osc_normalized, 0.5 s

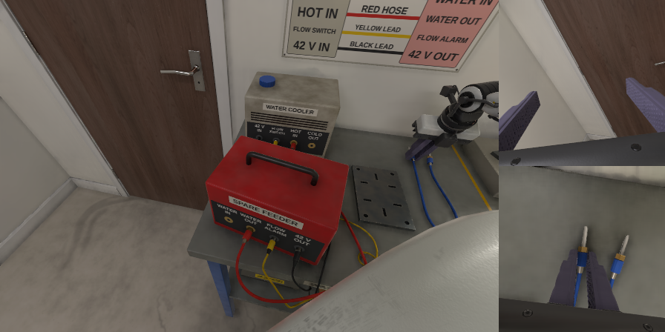R 343 -750 871, 22 -21 -95, -68 -73 1, 14. L 424 291 1395, 98 -13 -15, -17 -93 -31, 128. Base. Head -29 46. Camera 141 -39 1363, 61 -34 -72, -48 -87 0

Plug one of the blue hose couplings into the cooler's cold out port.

[0.117, 0.298, 0.298, 0.004, -0.009, 0.137, 1.00, 0.000, 0.000, 0.000, 0.000, 0.000, 0.000, -1.00, 0.000, 0.000, 0.000, 0.000, 0.000]
